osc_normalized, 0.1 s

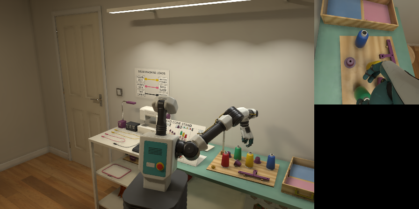R 556 -493 163, 43 20 -88, -67 -58 -46, 46, tips 15 17 124, 24 77 125, 6 78 125, -10 40 66, -21 39 60. Base. Camera -1258 -454 912, 91 33 -26, 33 -94 -2

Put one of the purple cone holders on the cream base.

[-0.018, 0.021, -0.006, 0.014, 0.022, -0.028, 0.05, 0.000, 0.000, 0.000, 0.000, 0.000, 0.000, 0.000, 0.000, 0.000, 0.000, 0.000, 0.000, 0.000, 0.000, 0.000, 0.000, 0.000, 0.000]
